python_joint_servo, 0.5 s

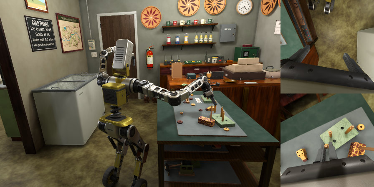R joints 111 111 -91 90 -122 89 50, 235 -733 135, 12 -49 -87, -97 -23 0, 12. L joints 149 23 -129 68 141 -104 32, 448 191 368, 0 0 -100, 0 100 0, 110. Torso joints 348. Base. Camera -1117 -907 635, 81 50 -30, 52 -86 -5
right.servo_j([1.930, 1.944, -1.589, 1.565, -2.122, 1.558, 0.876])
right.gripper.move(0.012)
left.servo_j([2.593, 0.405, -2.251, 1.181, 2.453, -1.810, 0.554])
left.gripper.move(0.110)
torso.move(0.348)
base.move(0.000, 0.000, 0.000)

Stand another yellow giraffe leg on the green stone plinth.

right.servo_j([1.924, 1.956, -1.594, 1.556, -2.122, 1.539, 0.865])
right.gripper.move(0.000)
